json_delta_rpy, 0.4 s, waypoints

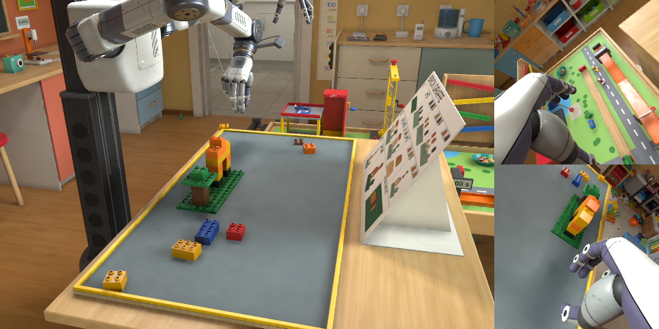R 467 -108 142, 1 -1 -100, -6 -100 1, 44, tips 15 17 124, 24 76 125, 6 77 125, -10 40 66, -22 39 60. L 538 302 337, 0 0 -100, -100 0 0, 96, tips 15 12 123, 21 -106 124, 4 -106 125, -13 -107 122, -28 -104 102. Camera 807 -1339 517, -24 88 -40, 97 25 -1

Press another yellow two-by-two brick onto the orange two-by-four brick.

{"right": {"position": {"x": -64.1, "y": 90.2, "z": -42.3}, "rotation": {"roll": 0.2, "pitch": 0.1, "yaw": -43.8}, "thumb": {"thumb_x": 0.0, "thumb_y": 0.1, "thumb_z": 0.0}, "index": {"index_x": 0.0, "index_y": 0.1, "index_z": 0.0}, "ring": {"ring_x": 0.0, "ring_y": 0.0, "ring_z": -0.6}, "little": {"little_x": 0.1, "little_y": 0.0, "little_z": 0.1}}, "left": {"position": {"x": 0.0, "y": -0.7, "z": 0.0}}}
